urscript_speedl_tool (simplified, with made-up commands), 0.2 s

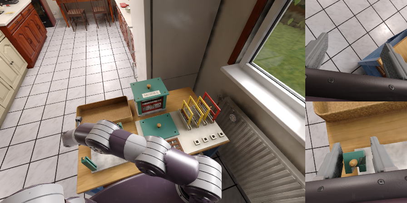R -397 743 382, -17 84 52, 95 0 31, 50. L -472 650 -22, -61 73 31, 45 0 89, 94. Base. Camera 1681, 0 75 66, 100 0 0

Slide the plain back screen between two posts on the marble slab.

right: speedl(in_tool([0.054, -0.004, -0.149, 0.00, 0.00, 0.00]), a=5)
right: rq_move(121)
left: speedl(in_tool([0.000, 0.000, 0.000, 0.00, 0.00, 0.00]), a=5)
left: rq_move(0)
set_base([0.000, 0.000, 0.00])
